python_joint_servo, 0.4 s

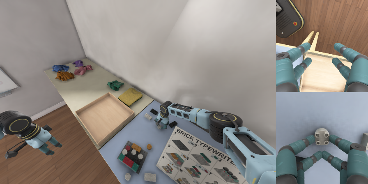R joints 64 25 -101 56 81 -59 -10, 532 -201 23, 0 0 -100, 71 71 0, 24, tips 18 -20 130, 19 20 130, -19 5 126, -19 -5 126. L joints 65 101 -83 124 84 -72 -98, 328 420 218, 0 -1 -100, 53 85 0, 46, tips 18 31 131, 19 -31 131, -19 -31 131, -19 31 131. Torso joints 771. Base. Camera 137 -1 738, 74 -2 -67, -3 -100 0
right.servo_j([1.122, 0.444, -1.755, 0.978, 1.415, -1.033, -0.170])
right.gripper.move(0.024)
right.move_thumb(0.018, -0.020, 0.130)
right.move_index(0.019, 0.020, 0.130)
right.move_middle(-0.019, 0.005, 0.126)
right.move_ring(-0.019, -0.005, 0.126)
left.servo_j([1.140, 1.765, -1.456, 2.156, 1.470, -1.262, -1.717])
left.gripper.move(0.046)
left.move_thumb(0.018, 0.031, 0.131)
left.move_index(0.019, -0.031, 0.131)
left.move_middle(-0.019, -0.031, 0.131)
left.move_ring(-0.019, 0.031, 0.131)
torso.move(0.771)
base.move(0.000, 0.000, 0.000)

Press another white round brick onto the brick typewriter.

right.servo_j([1.164, 0.492, -1.752, 1.079, 1.404, -1.075, -0.127])
right.gripper.move(0.010)
right.move_thumb(0.018, 0.010, 0.115)
right.move_index(0.019, -0.025, 0.100)
right.move_middle(-0.019, -0.025, 0.103)
right.move_ring(-0.019, 0.025, 0.103)
left.move_thumb(0.018, 0.032, 0.131)
left.move_index(0.019, -0.030, 0.131)
